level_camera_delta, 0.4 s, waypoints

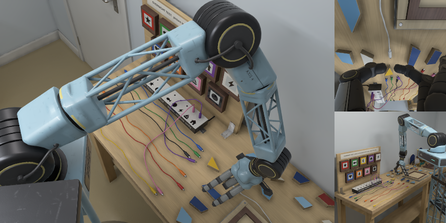R 251 1091 507, -24 94 24, -79 -4 -61, 17, tips 0 -21 158, 30 124 157, 0 19 160, -30 125 157. Base. Camera 1156, 0 80 60, 100 0 0

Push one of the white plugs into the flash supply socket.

R502525496497500504499t500500500i500500501m500500500r500500500
